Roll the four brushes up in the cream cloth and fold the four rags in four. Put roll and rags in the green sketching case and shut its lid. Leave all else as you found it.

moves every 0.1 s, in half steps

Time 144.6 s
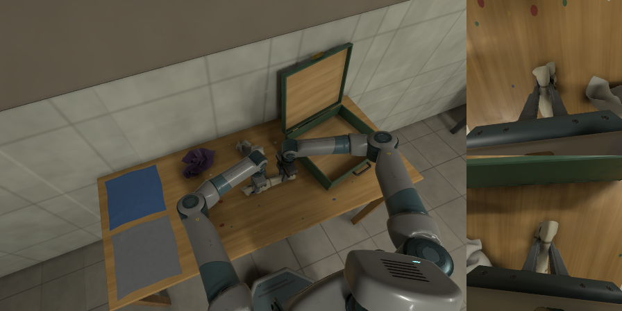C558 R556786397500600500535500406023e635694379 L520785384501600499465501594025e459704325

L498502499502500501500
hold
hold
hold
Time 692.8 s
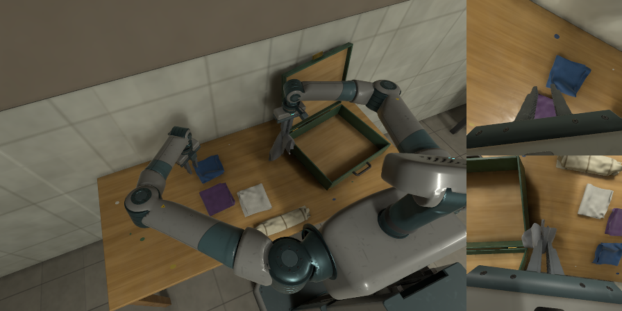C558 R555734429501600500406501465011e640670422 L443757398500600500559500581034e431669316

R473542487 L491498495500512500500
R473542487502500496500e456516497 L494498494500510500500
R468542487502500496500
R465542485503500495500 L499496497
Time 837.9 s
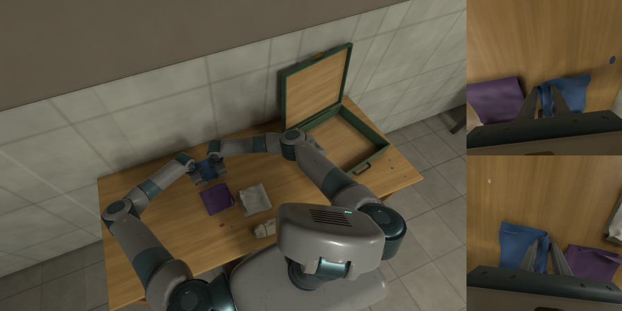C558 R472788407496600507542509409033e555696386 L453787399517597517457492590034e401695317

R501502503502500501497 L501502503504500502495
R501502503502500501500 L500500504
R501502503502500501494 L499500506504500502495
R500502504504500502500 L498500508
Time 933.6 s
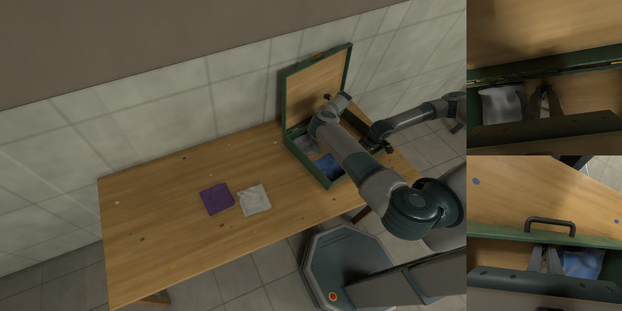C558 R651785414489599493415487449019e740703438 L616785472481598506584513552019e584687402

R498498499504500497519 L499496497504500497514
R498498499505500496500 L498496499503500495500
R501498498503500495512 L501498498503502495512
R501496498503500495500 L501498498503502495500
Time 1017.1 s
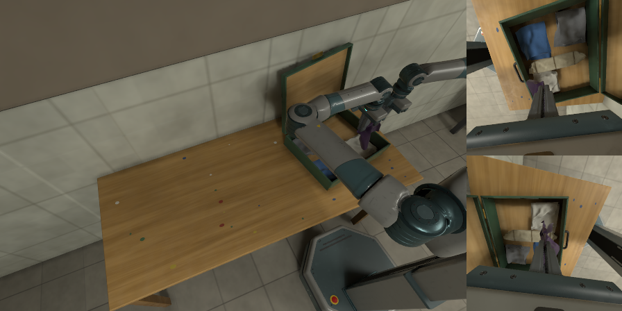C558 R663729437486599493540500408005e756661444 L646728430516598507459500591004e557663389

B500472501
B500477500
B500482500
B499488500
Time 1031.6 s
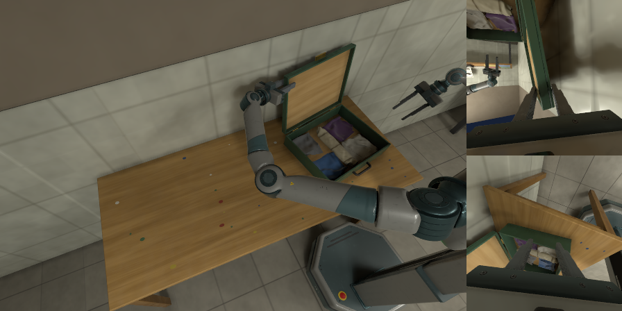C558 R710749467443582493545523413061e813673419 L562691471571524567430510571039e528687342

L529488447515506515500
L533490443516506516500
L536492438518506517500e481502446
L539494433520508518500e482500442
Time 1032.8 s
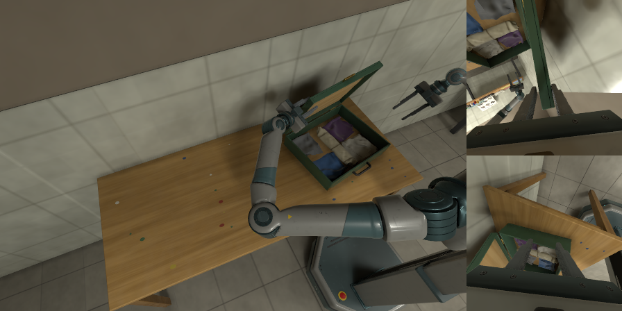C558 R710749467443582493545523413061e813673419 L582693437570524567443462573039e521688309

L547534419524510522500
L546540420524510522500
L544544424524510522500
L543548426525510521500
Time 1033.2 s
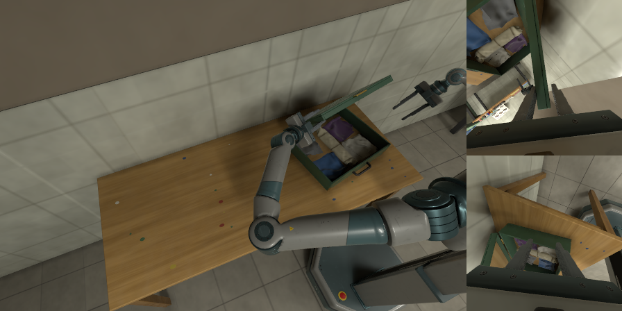C558 R711749467443582493545523413061e812673419 L590700424571524567453445570039e521689297

L542552427525508521500
L541556429524508522500
L539560433524508522500
L537564436524510522500e511514456
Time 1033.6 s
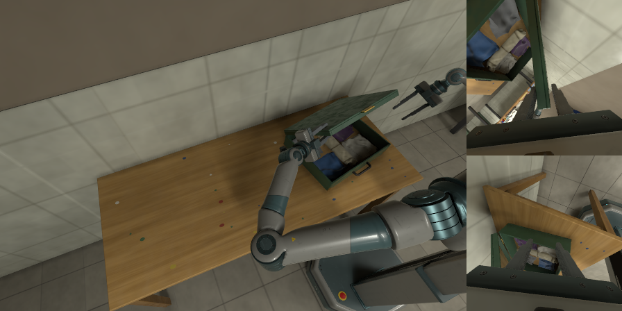C558 R710749467443582493545523413061e812673419 L597709413570524567464431563039e522690287

L535568440524510522500
L532570442524508522500
L532574447524508522500
L528576449524508522500
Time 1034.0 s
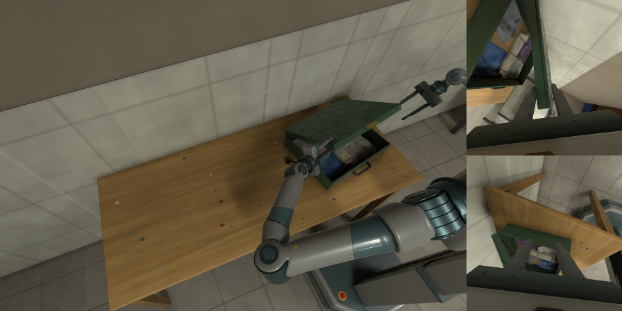C558 R710749467443582493545523413061e812673419 L602721404570524567477419553039e525694280

L525576454522508521500
L523574458521508520500e529546468
L520574463521508520500e530548471
L518572467520508518500e532550474
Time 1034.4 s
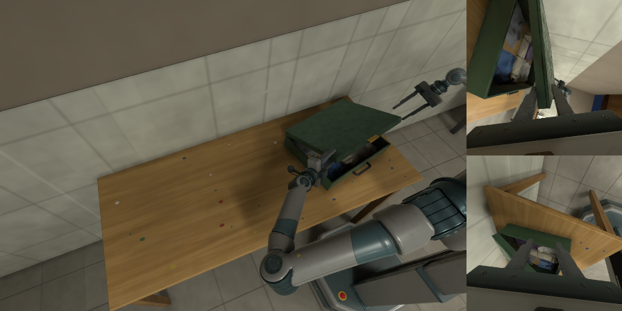C558 R710749467443582493545523413061e812673419 L606734397571524567490410543039e530701274

L515568472520508518500e539560471
L513564475518506517500e546566470
L512560479516506516500e553570470
L510556482515506515500e555570471
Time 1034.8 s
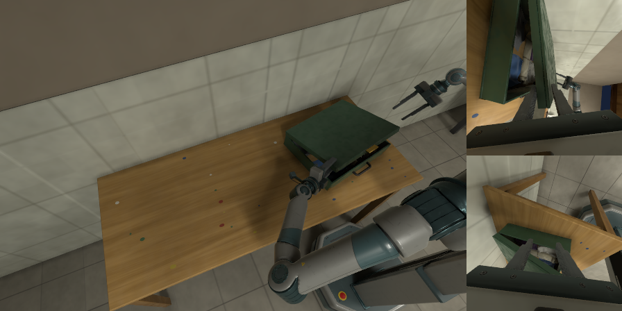C558 R710749467443582493545523413061e812673419 L609745393571524567500406533039e537712269

L508548486512504511500e556566476
L506542489510504510500e555562478
L505534491510502508500e548552483
L504526493508502507500e539540487
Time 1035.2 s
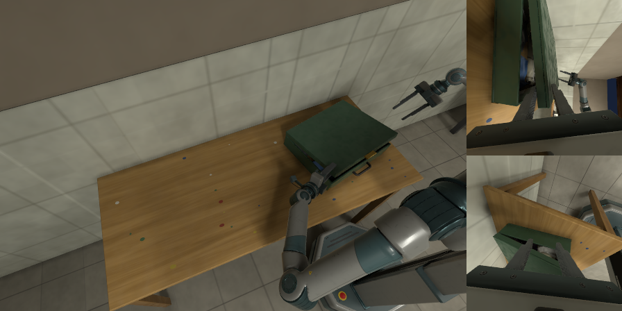C558 R710749467443582493545523413061e812673419 L610753392571524566507404527039e546722264

L502516496e524526493
hold
hold
hold
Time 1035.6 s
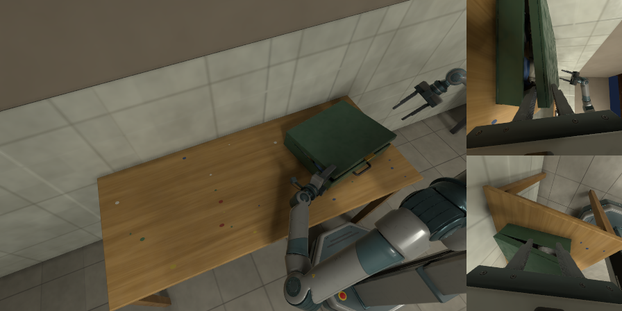C558 R710749467443582493545523413061e812673419 L610755391571524567509404525040e549725263

hold
L499502497502500501500
L497506496501500503500
L495510493502502505500
L493514492503502506500e515512494
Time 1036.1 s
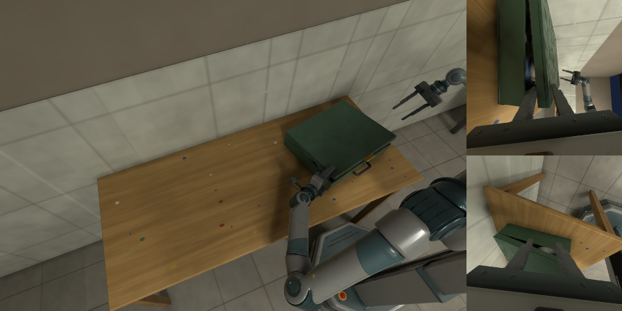C558 R711749468443582493545523413061e812673419 L610756391571525566511404524039e549725263

L492514489e524518490
L492512489503500504500e525520488
L491510488e516512491
L491506488e511506492
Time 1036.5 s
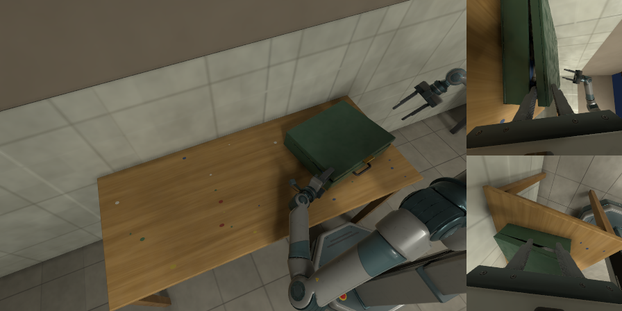C558 R711749467443582493545523413061e812673419 L608759390570525567513404523039e553728261

L491504488e511506492
L489502487e514508492
L489500487e516510491
L488498489e518510492
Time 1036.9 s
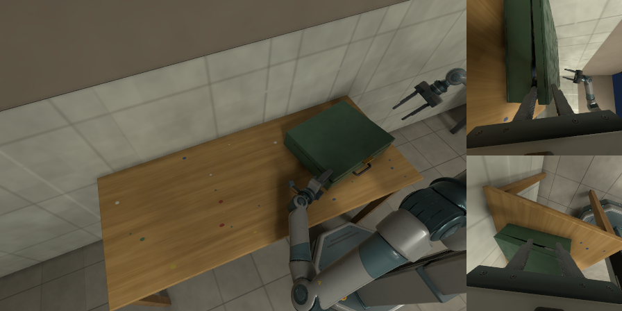C558 R711749467443582493545523413061e812673419 L607759388570525567513404523039e555729259

L488498489e513508493
L486498488e508504493
L482496483e514506487
L477496476498500499504e521508482
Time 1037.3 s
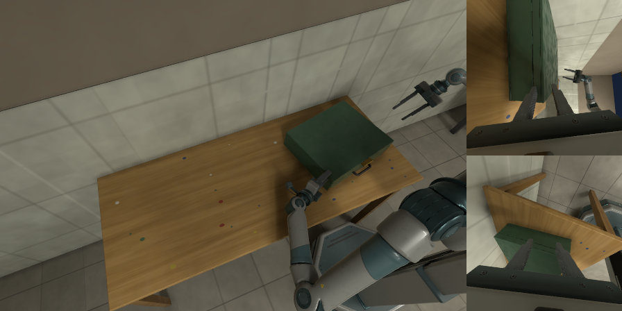C558 R710749467443582493545523413061e812673419 L604759386570525567513404523039e557730257

L471494470e520502477
L466492466497500496500e521500475
L467490468e513496477
L471492473e508494482
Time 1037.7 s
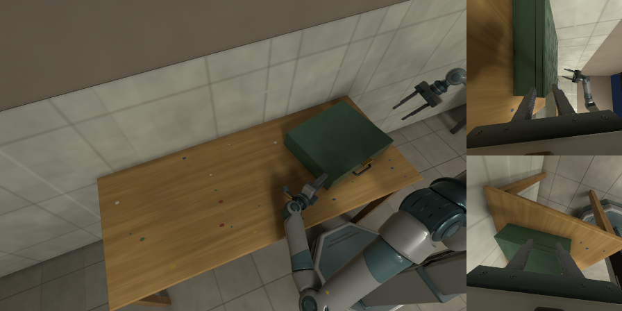C558 R711749467443582493545523413061e812673420 L599758381571525566512404524043e561730253

L482496483498500499500e501494489
L491496491
hold
hold
hold
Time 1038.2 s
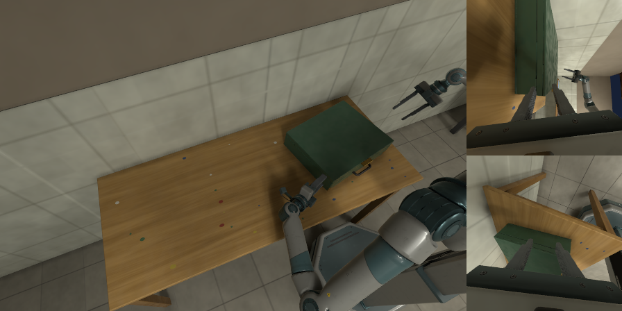C558 R710749467443582493545523413061e812673420 L597757380571525566511404525043e561729251

R501496498500500500507 L489488492494498499511
R504492497500500500521 L475474487488496498528
R505490498 L457456479480494496500
R508486498500500500513 L445444475472492494517
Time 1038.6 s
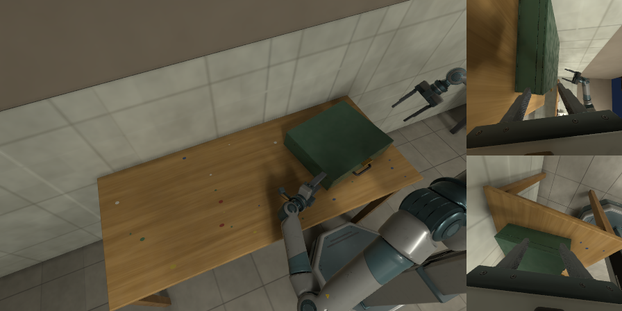C558 R711748468443582493545523413082e813673419 L594754378570529566510405531071e557724250

R508486498 L438438471468490492500e428400481
R509486500500500500512 L437436470468490492515e430392482
R509486500 L435436469468488492500e439392482
R509486500500500500513 L434436471468488492515
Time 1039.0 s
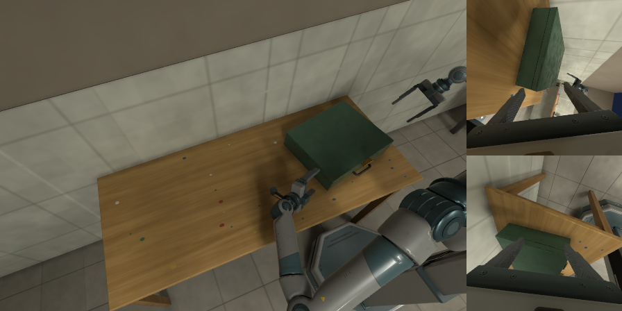C558 R712746468443582492545523413107e813672419 L583744373567538564503412548103e546707246

R510486499 L434438471467486493500
R508488498500500500507 L434440471467488493508
R508488498 L442446473472490494500
R505490498 L452456478478492495500
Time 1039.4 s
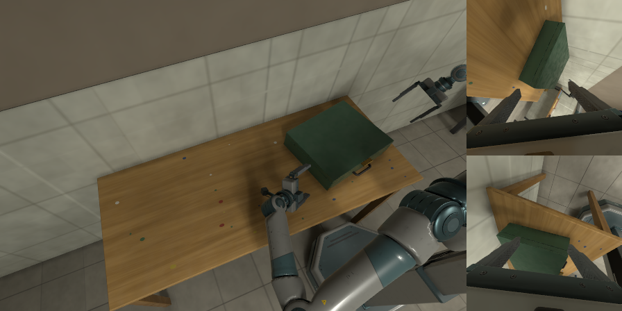C558 R714744468443582492545523413127e814671418 L572735368564547561496423564126e540693244

L471472486486494497500e490470497
R503496499 L486484492e494482499
Le496488500
hold
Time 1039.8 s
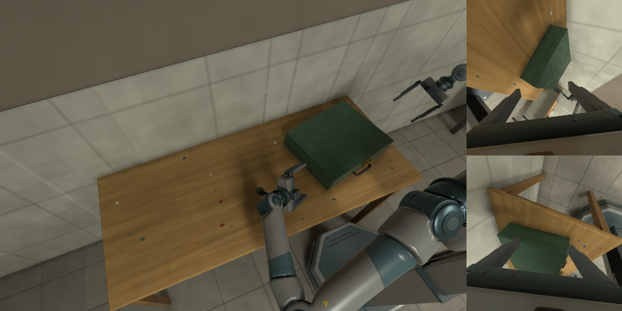C558 R714744468443582492545523413127e815671418 L568731367563550559493427568126e539689243

hold
hold
hold
hold
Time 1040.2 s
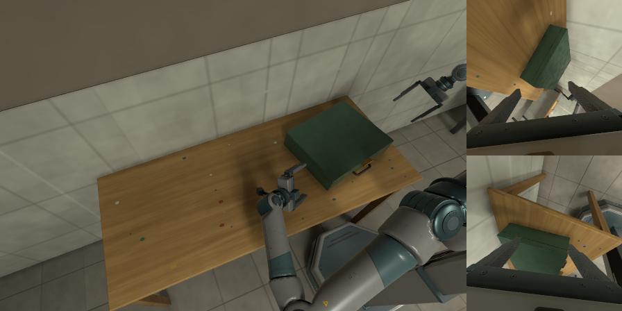C558 R714744468443582492545523413127e815671418 L568731367563549559493427568126e539689243

L501500498
hold
hold
hold
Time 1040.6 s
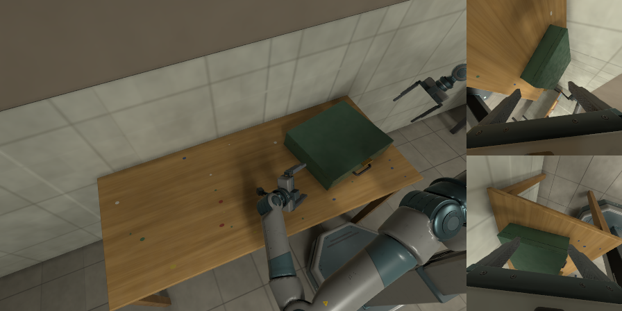C558 R714744468443582492545523413127e815671418 L568731367563549559493427568126e539689243

done
